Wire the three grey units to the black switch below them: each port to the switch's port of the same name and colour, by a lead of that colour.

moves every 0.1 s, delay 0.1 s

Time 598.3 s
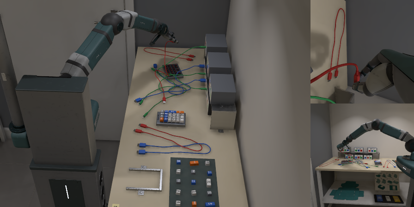C537 R532749736573567513482500598004t516532625i518557626m507545563e456674634

R525548501t504519493i501481492
R525547502500503500500t504522492i504480491
R523545502500502500500t504524491i504477490
R518538501500502500500t503525490i504476489
R514531500t504525491
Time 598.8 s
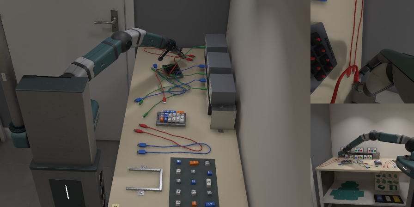C537 R545775737573567510486501599003t515533625i519557626m507545563e464702639

R509522501501501499500t505522492i501479491
R506518501t505519494i501482493
R503514501t504513496i501489496
R501513500500500500500t503512496
R499508500
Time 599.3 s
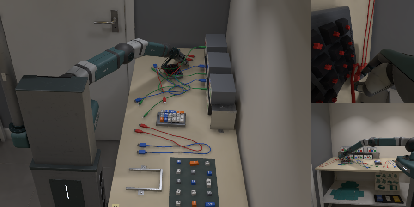C537 R548784737574567509487500599004t517532625i516558626m507545563e466714639

Rt501512497
hold
R500500500
Rt501510497i501491497
Rt500503499i500497499
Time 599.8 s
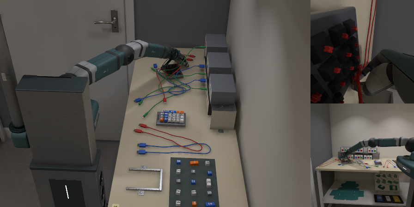C537 R548785737574567509487500599005t517532625i516558626m507545563e466715639

Rt500499500i500501500
Rt500497500i499503500
Rt500495500i499505500
Rt499492499i499510499m500499505
Rt499495499i500508499m500499504
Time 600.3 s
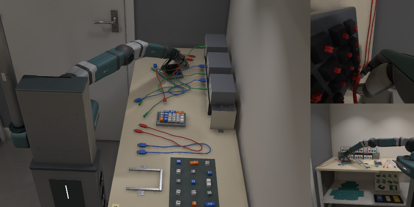C537 R548785737574567509487500599013t517526625i515564625m507545564e466715639

Rt499499500i500504500m500499507
R500499500t499502500
R500493500m500501504
R500486500m500501503
R500479500m500500502
